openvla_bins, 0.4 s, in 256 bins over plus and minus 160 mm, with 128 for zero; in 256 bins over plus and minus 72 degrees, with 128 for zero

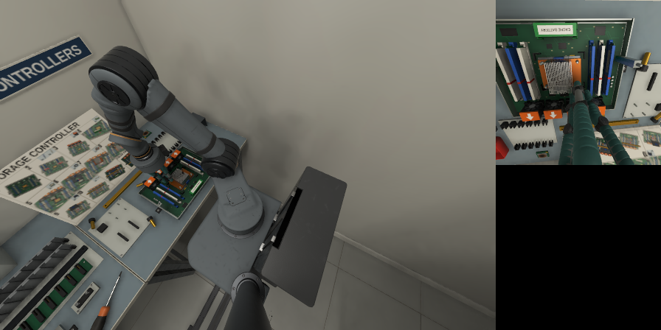R -370 60 760, 0 51 86, 21 84 -50, 20. Base. Camera 752, 0 -51 -86

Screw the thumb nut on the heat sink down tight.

128 128 127 128 107 93 69 128 128 128
